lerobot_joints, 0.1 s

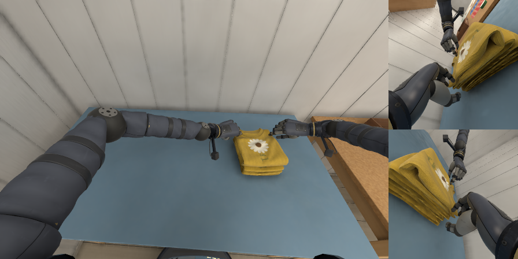R joints 80 57 -122 51 7 66 39, 584 -397 78, 41 33 -85, 6 92 39, 18, tips 15 24 124, 15 70 126, 7 43 74, -10 40 66, -21 39 60. L joints 80 4 -115 74 -6 -8 74, 576 -187 81, 42 -31 -85, -11 91 -39, 18, tips 15 -24 124, 15 -70 125, 6 -44 74, -10 -40 66, -21 -40 59. Torso joints 719. Base. Head 0 48. Camera 129 0 629, 67 0 -74, 0 -100 0
{"right_j1.pos": 80.2, "right_j2.pos": 56.9, "right_j3.pos": -122.2, "right_j4.pos": 51.5, "right_j5.pos": 7.0, "right_j6.pos": 65.8, "right_j7.pos": 39.1, "right_grip.pos": 19, "right_thumb_x.pos": 14.8, "right_thumb_y.pos": 23.6, "right_thumb_z.pos": 124.0, "right_index_x.pos": 15.2, "right_index_y.pos": 70.0, "right_index_z.pos": 125.8, "right_middle_x.pos": 6.5, "right_middle_y.pos": 43.3, "right_middle_z.pos": 74.2, "right_ring_x.pos": -9.9, "right_ring_y.pos": 40.1, "right_ring_z.pos": 65.9, "right_little_x.pos": -21.1, "right_little_y.pos": 38.7, "right_little_z.pos": 59.8, "left_j1.pos": 79.8, "left_j2.pos": 4.1, "left_j3.pos": -114.6, "left_j4.pos": 73.7, "left_j5.pos": -6.1, "left_j6.pos": -8.4, "left_j7.pos": 73.7, "left_grip.pos": 18, "left_thumb_x.pos": 15.2, "left_thumb_y.pos": -24.3, "left_thumb_z.pos": 124.0, "left_index_x.pos": 15.4, "left_index_y.pos": -70.1, "left_index_z.pos": 125.4, "left_middle_x.pos": 6.1, "left_middle_y.pos": -43.6, "left_middle_z.pos": 73.9, "left_ring_x.pos": -9.8, "left_ring_y.pos": -40.4, "left_ring_z.pos": 66.0, "left_little_x.pos": -21.1, "left_little_y.pos": -39.6, "left_little_z.pos": 59.1, "t1.pos": 719.2, "forward.pos": 0.0, "left.pos": 0.0, "turn_left.pos": 0.0, "pan.pos": 0.0, "tilt.pos": 48.0}

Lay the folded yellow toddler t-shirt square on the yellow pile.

{"right_j1.pos": 80.6, "right_j2.pos": 56.7, "right_j3.pos": -122.6, "right_j4.pos": 50.1, "right_j5.pos": 6.1, "right_j6.pos": 66.3, "right_j7.pos": 39.5, "right_grip.pos": 18, "right_thumb_x.pos": 15.0, "right_thumb_y.pos": 23.2, "right_thumb_z.pos": 124.0, "right_index_x.pos": 15.1, "right_index_y.pos": 69.3, "right_index_z.pos": 125.5, "right_middle_x.pos": 5.7, "right_middle_y.pos": 43.5, "right_middle_z.pos": 74.1, "right_ring_x.pos": -9.9, "right_ring_y.pos": 40.1, "right_ring_z.pos": 65.6, "right_little_x.pos": -20.8, "right_little_y.pos": 38.7, "right_little_z.pos": 59.9, "left_j1.pos": 81.1, "left_j2.pos": 4.7, "left_j3.pos": -116.1, "left_j4.pos": 75.0, "left_j5.pos": -5.3, "left_j6.pos": -8.7, "left_j7.pos": 73.8, "left_grip.pos": 18, "left_thumb_x.pos": 14.9, "left_thumb_y.pos": -24.0, "left_thumb_z.pos": 124.1, "left_index_x.pos": 15.2, "left_index_y.pos": -69.3, "left_index_z.pos": 125.3, "left_middle_x.pos": 6.0, "left_middle_y.pos": -43.8, "left_middle_z.pos": 73.8, "left_ring_x.pos": -9.9, "left_ring_y.pos": -40.4, "left_ring_z.pos": 65.5, "left_little_x.pos": -20.8, "left_little_y.pos": -39.6, "left_little_z.pos": 59.1, "t1.pos": 719.2, "forward.pos": 0.0, "left.pos": 0.0, "turn_left.pos": 0.0, "pan.pos": 0.0, "tilt.pos": 47.9}
